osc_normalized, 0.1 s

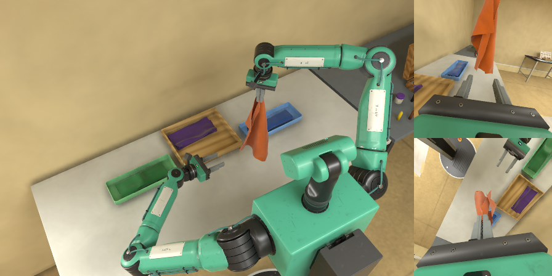R 542 -121 518, 0 -1 -100, 71 71 -1, 2. L 544 64 231, 5 -99 -9, -100 -5 0, 48. Base. Camera -326 536 1566, 58 -28 -77, -46 -89 -2

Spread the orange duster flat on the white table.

[0.000, 0.000, 0.000, 0.000, 0.000, 0.000, 1.00, 0.021, -0.074, -0.026, -0.010, -0.009, 0.007, 0.13, 0.000, 0.000, 0.000]
